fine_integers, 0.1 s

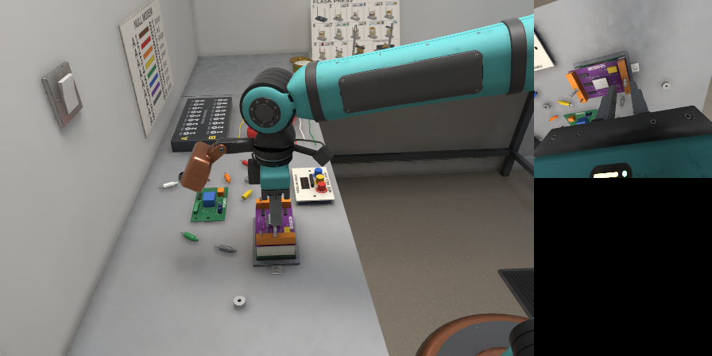R 617 58 920, 0 -1 -100, -37 93 -1, 25. Base. Camera 422 576 1372, 31 -77 -56, -94 -35 -4
61691,5766,91975,5940,-30829,94,2452,0,0,0

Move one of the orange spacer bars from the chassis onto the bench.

61679,6191,87050,5939,-30858,-3,2452,-11,-6,-2
